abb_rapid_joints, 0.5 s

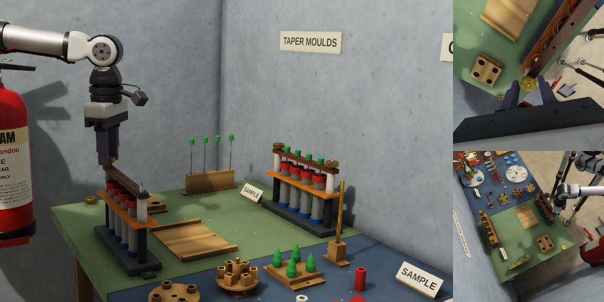R joints -67 111 83 127 69 83 -166, 614 1 975, 1 0 -100, -96 -28 -1, 38. Torso joints 617. Base. Camera -181 -710 1237, 86 46 -23, 48 -88 3
MoveAbsJ [-67.0,111.1,83.1,126.7,69.4,82.7,-165.7], vmax, fine, tool0;
g_MoveTo 37.8;
Set_torso [616.9];
Set_base [0.0,0.0,0.0];

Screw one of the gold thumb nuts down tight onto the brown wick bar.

MoveAbsJ [-66.9,111.1,83.2,126.6,69.4,82.7,-165.8], vmax, fine, tool0;
g_MoveTo 17.8;
